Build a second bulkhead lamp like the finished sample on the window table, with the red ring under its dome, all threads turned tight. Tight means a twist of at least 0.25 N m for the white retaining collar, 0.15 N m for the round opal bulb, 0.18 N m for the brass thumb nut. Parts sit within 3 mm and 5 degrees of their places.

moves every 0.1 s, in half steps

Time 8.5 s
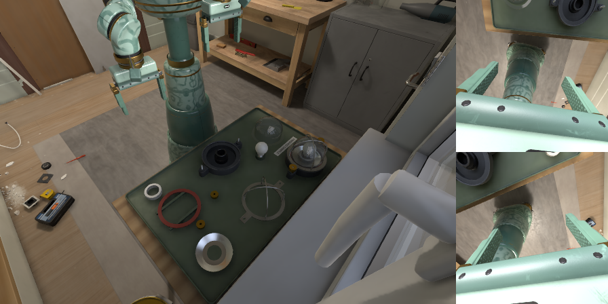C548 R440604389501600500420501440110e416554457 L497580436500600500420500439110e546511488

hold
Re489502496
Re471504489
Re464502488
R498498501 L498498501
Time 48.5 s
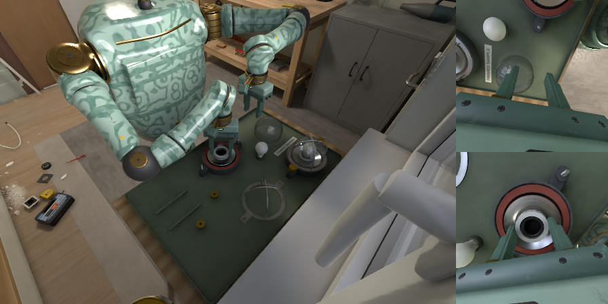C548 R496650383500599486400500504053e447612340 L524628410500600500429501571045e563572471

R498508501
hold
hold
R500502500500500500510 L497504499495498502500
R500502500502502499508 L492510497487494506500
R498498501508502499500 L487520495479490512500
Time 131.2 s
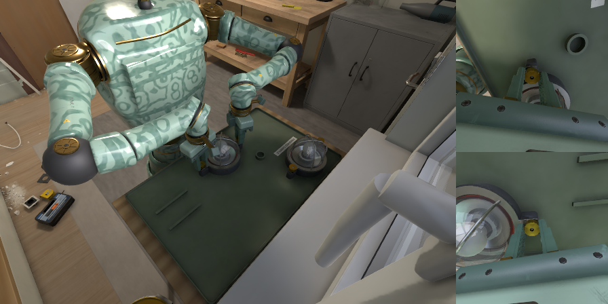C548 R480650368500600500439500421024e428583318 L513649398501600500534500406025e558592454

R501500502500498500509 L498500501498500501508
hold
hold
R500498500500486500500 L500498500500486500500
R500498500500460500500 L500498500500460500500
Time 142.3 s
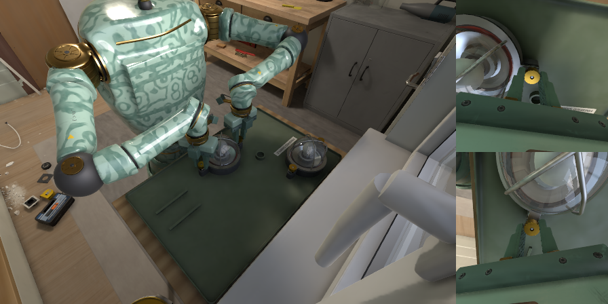C548 R480649368501600500592500460025e425596319 L513649398500600500583500556024e559582452

R501498502500612500500 L499498503500612500500
R501498502500612500500 L501498502500612500500
R500498500500612500500e505478498 L500498500500612500500
R500498500500612500500 L500498500500612500500
R500498500500612500500 L498498501500612500500
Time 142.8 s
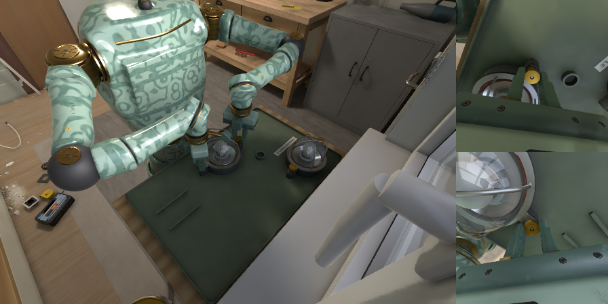C548 R480650368500600500509500400025e427589318 L513649398500600500588500453024e558588453

R500498500500612500500 L498498501500612500500
R500498500500600500500e504482498 L500498500500602500500
R500498500500580500500 L500498500500580500500
R500498500500552500500 L500498500500550500500
R500498500500522500500 L499498503500522500500
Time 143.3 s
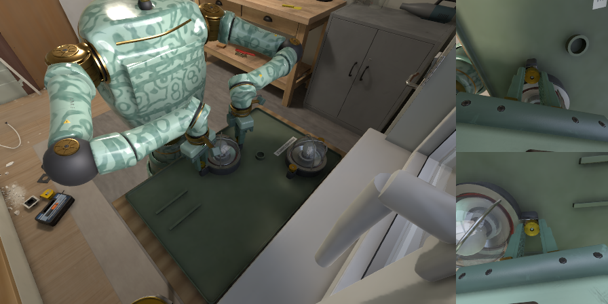C548 R480650368500600500440500420025e428583318 L513649398500600500534499406024e558593454

L499498503500506500500
R500498500500500500500
hold
R498498501500500500510 L500498500500500500510
R498498501500500500509 L500498500500500500509
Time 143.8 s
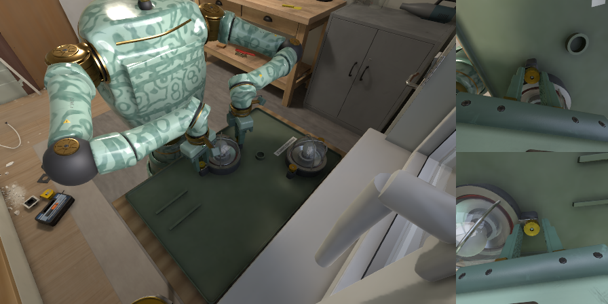C548 R480649368500600500439500421035e428583318 L513649398500600500533499406034e558593454

hold
hold
R500500500500486500500 L498500501500484500500
R500500500500462500500 L498500501500460500500
R498500501500432500500 L498500501500434500500
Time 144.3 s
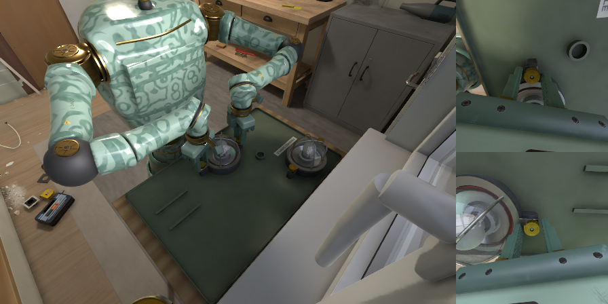C548 R480650368500600500457500410034e428584318 L513649398500600500552500415033e558592454

R498500501500406500500 L501500502500408500500
R501498502500394500500e495528502 L501498502500394500500
R501498502500390500500 L498498501500390500500
R498500501500388500500 L498498501500388500500
R497500499500390500500 L498500501500388500500
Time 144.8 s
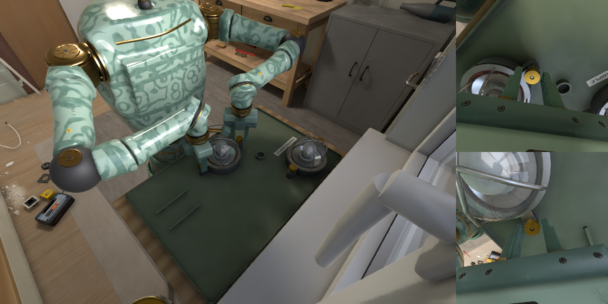C548 R480649368500600500555500416034e426590318 L513649398500600500600500500033e558586453

R500500500500390500500 L500500500500388500500
R501500502500388500500e496530506 L500498500500388500500
R501498502500388500500 L500498500500388500500
R498500501499388498500 L498498501500388500500
R498500501499388498500 L500498500500390500500
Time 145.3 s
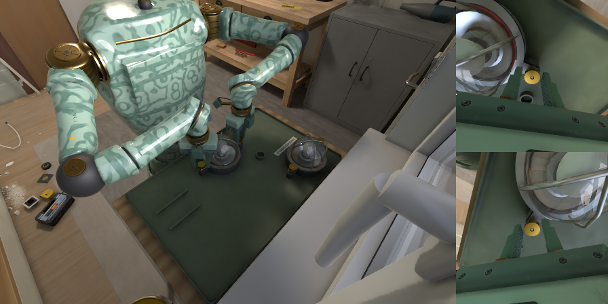C548 R480650368500600500600500508034e425597320 L513649398500600500547500588033e559579451

R500500500500388500500e496530506 L500500500500390500500
R500498500500390500500 L499500503500388500500
R500498500500388500500 L498498501500388500500
R498498501500388500500e496528511 L498498501500390500500
R498500501500390500500 L498500501500388500500
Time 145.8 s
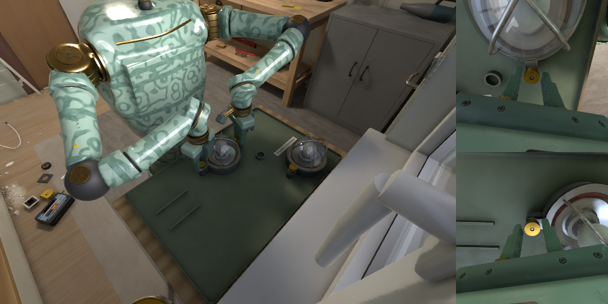C548 R480649368500600500540500591034e424605322 L513649398500600499445501584033e558573450

R501500502500388500500 L500498500500388500500
R501500502500388500500e496532515 L501498502500388500500e498484496
R500500500500400500500 L499500503501400502500
R498500501500422500500 L498500501501420502500
R498500501500450500500 L500498500500448500500
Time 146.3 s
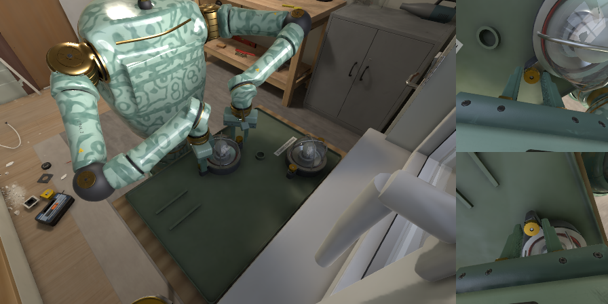C548 R480649368500600500454500589034e423612325 L513649398500600500400500509033e557568448

R498500501500478500500 L500498500
L498500501500496500500
hold
hold
R500498500499500498479 L500498500500500500479
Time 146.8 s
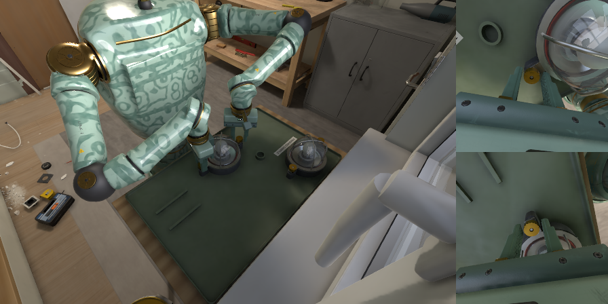C548 R480649368500600500449500586029e423612325 L513649398500600500400500504032e557568448

hold
hold
hold
R501498502500514500500 L498498501500514500500
R501498502500538500500 L498498501500540500500
R501498502500568500500e503486492 L498498501500568500500
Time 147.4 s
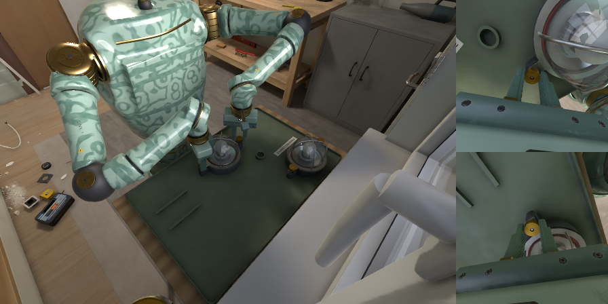C548 R480649368500600500461500592024e423611325 L513649398500600500402500518025e557569448

R501498502500592500500 L498498501500592500500
R501498502500608500500 L498498501500606500500
R501498502500612500500e503472488 L498498501500610500500
R501498502500612500500 L498498501500614500500
R501498502500612500500 L500498500500612500500
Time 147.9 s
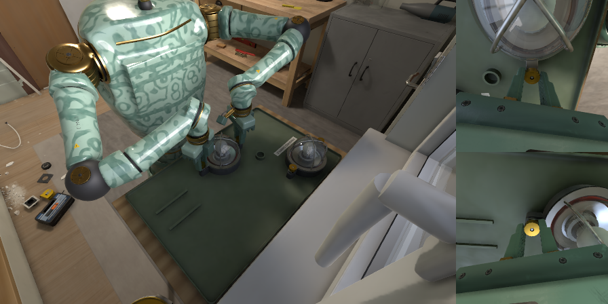C548 R480649368500600500555500583024e424604322 L513649398500600500461500592025e558574450

R501498502500612500500e503474492 L500498500500610500500
R501498502500612500500 L500498500500612500500
R500498500500612500500 L498498501500612500500
R500498500500612500500 L498498501500612500500
R500498500500612500500e504478494 L498498501500612500500
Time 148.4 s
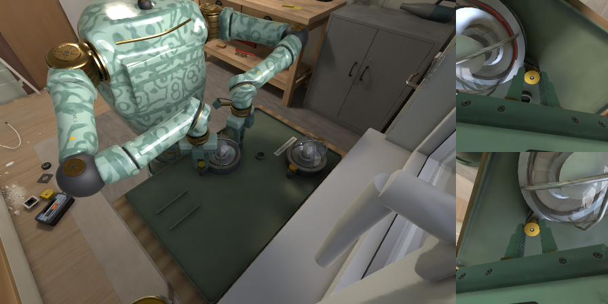C548 R480650368500600501600500491024e425596319 L513650398501600500562500579025e559581452

R500498500500612500500 L498498501500610500500
R500498500500612500500 L498498501500612500500
R498498501498610501500 L498498501500612500500
R498498501498610501500e505480498 L500498500500612500500
R498498501500610500500 L500498500500610500500
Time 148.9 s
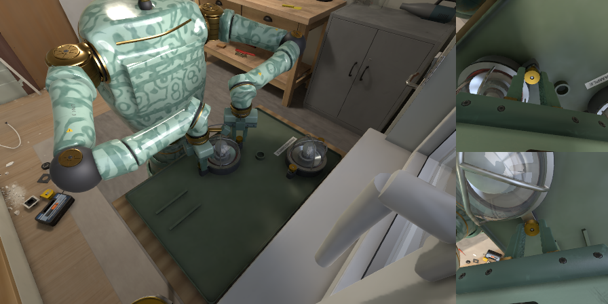C548 R480650368500600500541500409024e427590318 L513650398500600499599500484025e558587453

R499498503500612500500 L498498501500612500500
R499498503500612500500 L498498501500612500500
R499498503500600500500 L498498501500600500500
R499498503500578500500e502488499 L498498501500578500500
R499498503500552500500 L498498501500550500500
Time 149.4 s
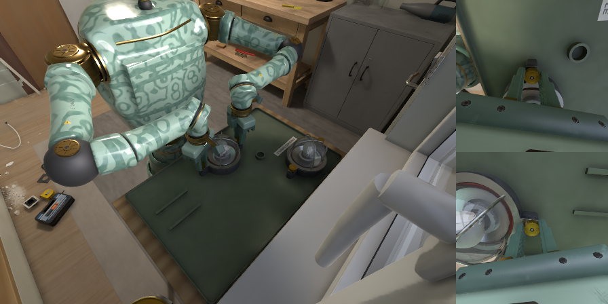C548 R480650368500600500449500414024e428584318 L513650398500600500544499410025e558592454

R499498503500522500500 L498498501500522500500
hold
hold
R499498503500500500510 L498498501500500500510
R499498503500500500509 L498498501500500500508
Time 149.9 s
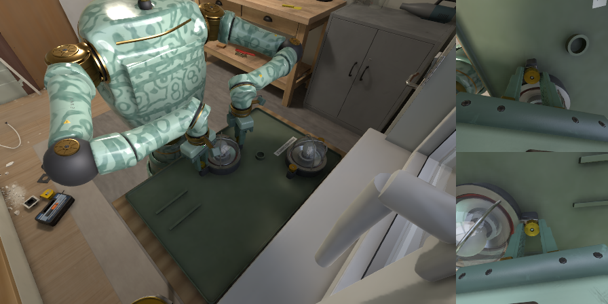C548 R480650368500600500440500420029e428583318 L513650398500600500535500406035e558593454

hold
R500500500
R500500500500494500500 L501500502500494500500
R500500500500474500500 L501500502500474500500
R500498500500448500500 L498498501500448500500
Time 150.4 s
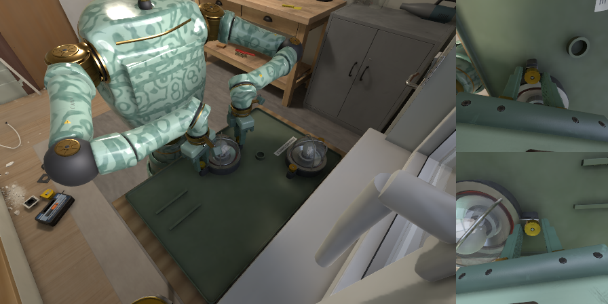C548 R480650368500600500447500415033e428584318 L513650398500600500543500410033e558592454

R498498501500420500500 L498498501500420500500
R498500501500398500500 L498500501500400500500
R500500500500390500500e495528502 L500500500500390500500
R500500500500388500500 L500498500500388500500
R498500501500390500500 L498498501500388500500
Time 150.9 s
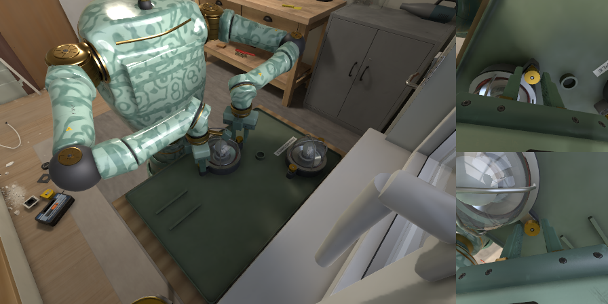C548 R480650368500600501537501407033e427590318 L513650398500600500598500480033e558586453

R498498501499390498500 L498498501500390500500
R500498500499388498500e495528504 L500498500500390500500
R500500500500388500500 L500500500500388500500
R498500501500390500500 L500500500500388500500
R498500501500390500500 L501498502500390500500
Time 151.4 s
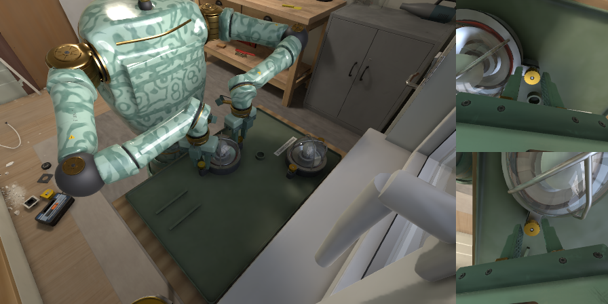C548 R480650368500600501599500488033e425596319 L513650397500600499564500577033e559580451

R500500500500390500500e497528508 L499498503500390500500
R501500502500388500500 L498498501500388500500
R500500500500388500500 L498500501500388500500
R498498501499388498500e496530511 L498500501500390500500e498484495
R499498503499390498500 L500498500500390500500
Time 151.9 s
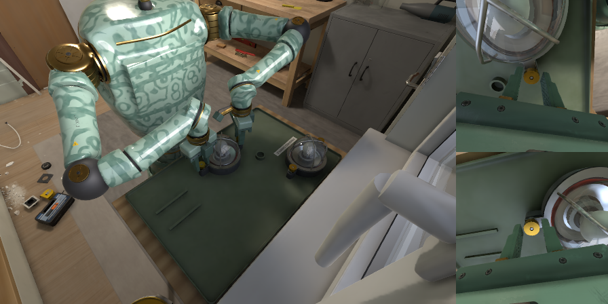C548 R480649368500600500559500581033e424604322 L513650398500600499464501593033e558574450

R501500502500388500500 L500498500500388500500
R500500500500388500500e498530514 L500498500500388500500
R498500501500392500500 L498500501501392502500
R498500501500412500500 L498500501501410502500
R500500500500434500500 L500498500500434500500
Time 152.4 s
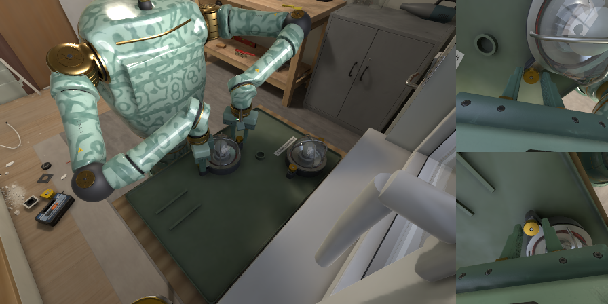C548 R480650368500600500464500593033e424611325 L512650398500600500402500520033e557569448

R500498500500464500500 L501498502500464500500
hold
hold
hold
R500500500500500500480 L500500500500500500480
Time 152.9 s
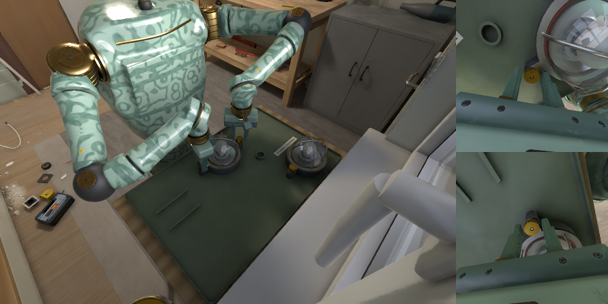C548 R480649368500600500450500586033e423612325 L513649398500600500400500504033e557567448

hold
hold
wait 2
L498498501
hold
hold
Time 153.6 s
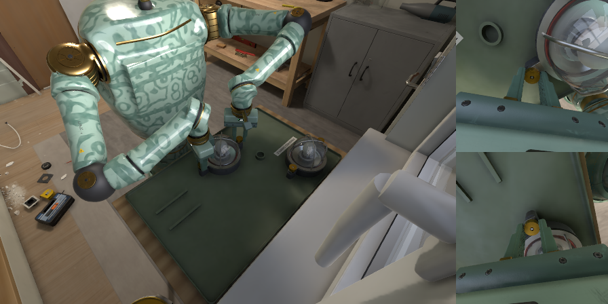C548 R480650368500600500450500586025e423612325 L513650398500600500400500504025e557568448

R498500501500514500500 L498498501500514500500
R499500503500538500500e499496498 L498498501500538500500
R499500503500566500500 L500498500500566500500
R499500503500592500500 L500498500500592500500
R499500503500606500500e503474488 L498500501500606500500
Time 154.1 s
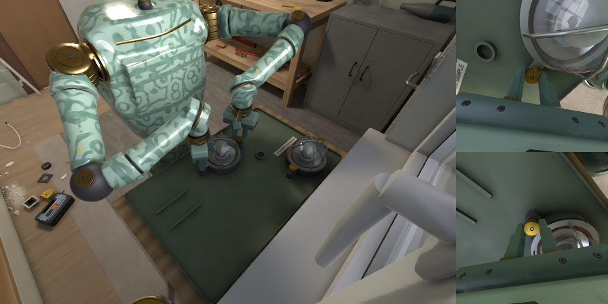C548 R480650368500600500495500600025e424608324 L513650398500600500413500550025e558570449

R499500503500612500500 L498500501500612500500
R499500503500612500500 L498498501500612500500
R497500503500612500500e503476492 L498498501500612500500
R497500503500610500500 L498498501500610500500
R499500503500610500500 L498498501500610500500
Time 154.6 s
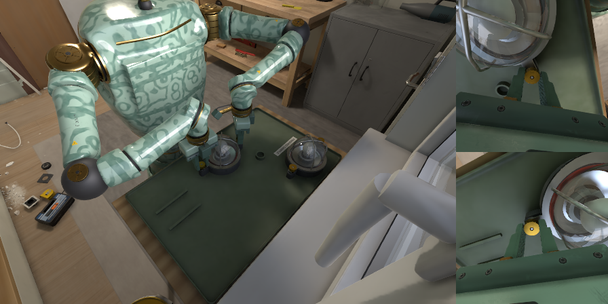C548 R480650368501600500585499553024e424601321 L513650398500600500502500600025e558577451

R500500504500612500500e506476493 L498500501500612500500
R500500504500612500500 L498498501500612500500
R500500504502610499500 L498498501500612500500
R500500504502610499500 L498500501500612500500
R500500504500610500500e505480496 L498500501500610500500
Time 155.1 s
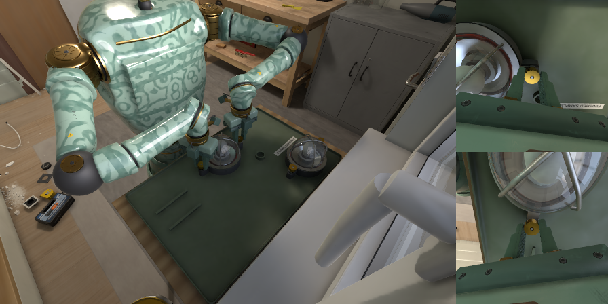C548 R480650368500600500587500451024e426593319 L513650397501600500589500546025e559583452

R500498504500612500500 L498500501500610500500
R502498504502612499500 L499498503500612500500
R502500504502612499500 L499498503500612500500
R501500502500610500500e504482498 L501498502500610500500
R501498502500610500500 L500498500500612500500
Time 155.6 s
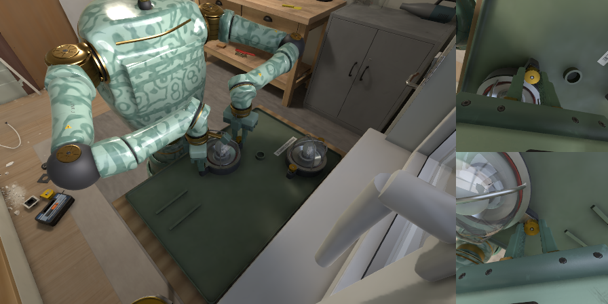C548 R480650368500600500499500400024e427587318 L513650398500600499583499445025e558589454

R501498502500600500500 L500498500500600500500
R501498502500578500500 L499498503500578500500
R501498502499550498500 L501498502500550500500
R501498502499522498500 L500498500500522500500
hold
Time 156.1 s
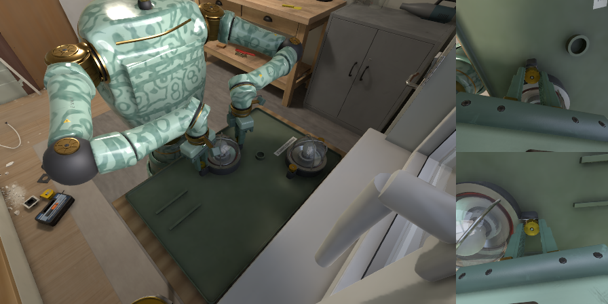C548 R480650368500600500441500420024e428583318 L513650398500600499535499406025e558593455

R501498502500500500500
hold
R501498502500500500510 L500498500500500500510
R501498502500500500509 L500498500500500500509
R500500500500498500500 L499500503
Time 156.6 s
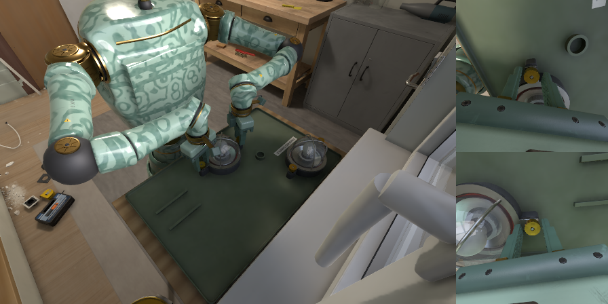C548 R480650368500600500440500420033e428583318 L513650398500600499535499406034e558592454

hold
R498500501500486500500 L498500501500486500500
R500498500500460500500 L500498500500460500500
R500498500500432500500e496520500 L500498500500430500500
R498500501500406500500 L498500501500406500500
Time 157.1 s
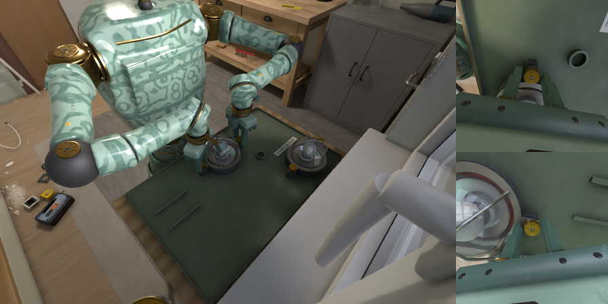C548 R480650368500600500475500403033e428585318 L513650398500600499568499427034e558591454

R498500501500392500500 L498500501500392500500
R500498500500388500500 L498498501500388500500
R500500500500388500500e495528504 L500498500500388500500e501484497
R500500500500386500500 L500498500500388500500
R498500501500386500500 L499500503500386500500
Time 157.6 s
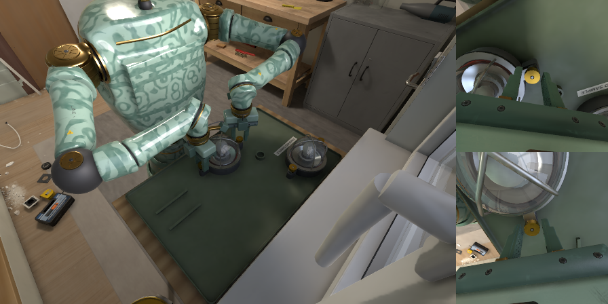C548 R480650368500600501574500433033e426592319 L513650398500600500597500525034e559585453

R498500501499388498500 L498500501500386500500
R498498501499388498500e494528507 L500500500500388500500
R500498500500388500500 L500498500500388500500
R501500502500386500500 L500498500500386500500
R501500502500386500500e497528508 L501500502500388500500
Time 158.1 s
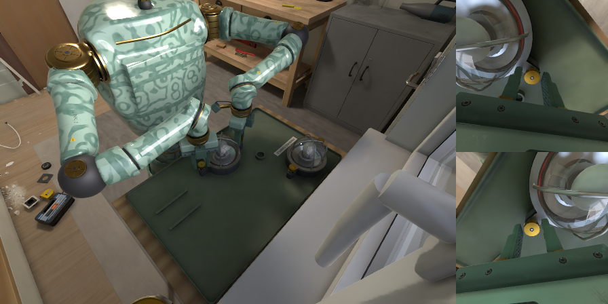C548 R480650368500600501594500534033e425599320 L513650397500600500523500597034e559579451

R498500501500386500500 L500498500500388500500
R498500501499388498500 L498498501500386500500
R500498500499388498500e496530511 L498500501500386500500
R500500500500388500500 L498500501500388500500
R498500501500386500500 L498498501500388500500
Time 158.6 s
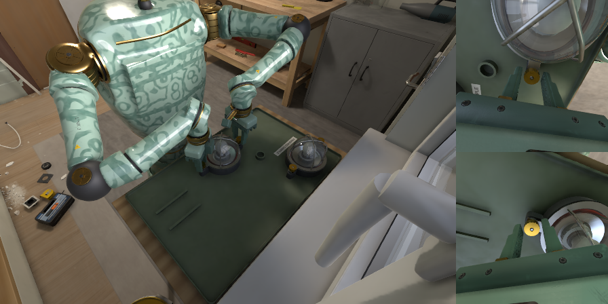C548 R480650368500600501515499599033e424607323 L513650398500600499425501566034e558572449

R499500503500386500500e498530514 L500498500500388500500
R499500503500388500500 L500498500500386500500
R500500500500388500500 L499498503500386500500
R500498500500400500500e498528514 L499500503500400500500
R500498500500420500500 L500500500500420500500
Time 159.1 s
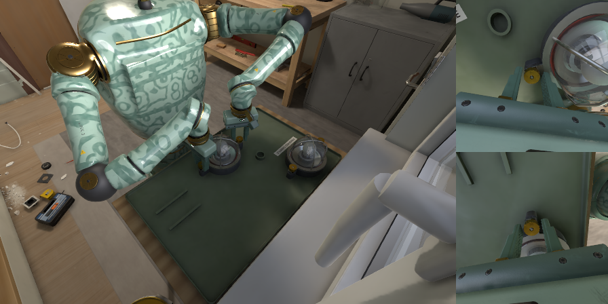C548 R480650368500600501424500565033e423614327 L513650398501600500404501471034e556566447

R500500500500448500500 L500498500498448501500
R498500501500478500500 L500498500498478501500
hold
hold
R500500500500500500479 L498500501500500500479
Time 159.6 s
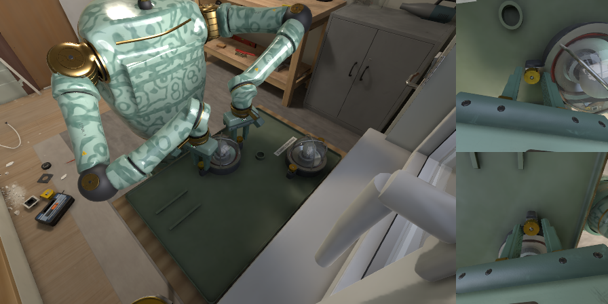C548 R480650368500600501414500551033e423616328 L513650397500600499410500456034e556564447

hold
hold
hold
R500498500500504500500 L498498501500504500500
R500498500500520500500 L498498501500520500500
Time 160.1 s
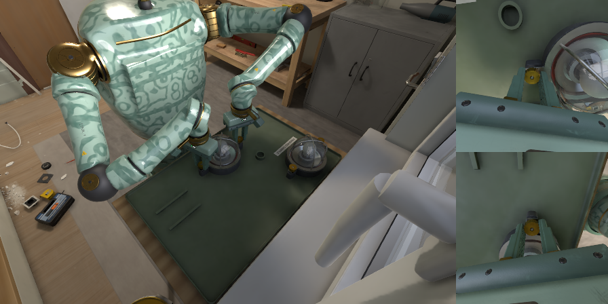C548 R480650368500600501416500554025e423616328 L513650398500600499409500458024e556565447

R499498503500540500500 L498498501500540500500
R499498503500570500500 L498498501500570500500
R499498503500596500500e503478488 L498498501500596500500
R498498501500606500500 L498498501500608500500
R498498501500610500500 L498498501500610500500
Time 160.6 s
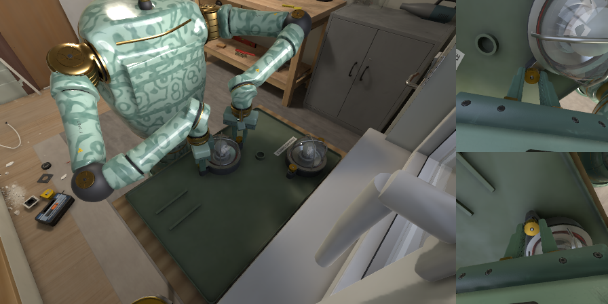C548 R480650368501600501480499598025e423611324 L513650398500600499407500536024e557569449

R498498501500610500500e503470488 L498498501500610500500
R499498503500612500500 L500498500500612500500
R499498503500612500500 L500498500500612500500
R499498503500610500500e505474491 L498498501500610500500
R499498503501612502500 L498498501499612498500
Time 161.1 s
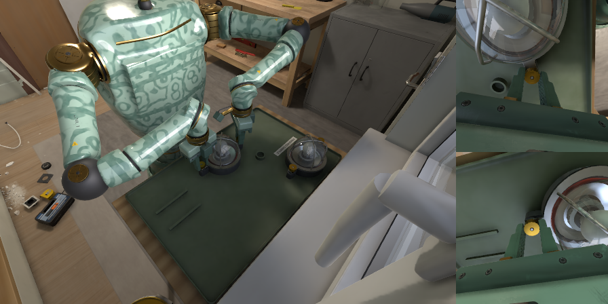C548 R480650368501600500576499565025e424603321 L513650398500600499486501599024e558575450

R499498503501612502500 L498498501499612498500
R499498503500612500500e504478494 L498498501500612500500
R499498503500612500500 L498498501500612500500
R499498503500610500500 L498498501500612500500e501528506
R501498502500610500500 L498498501500612500500
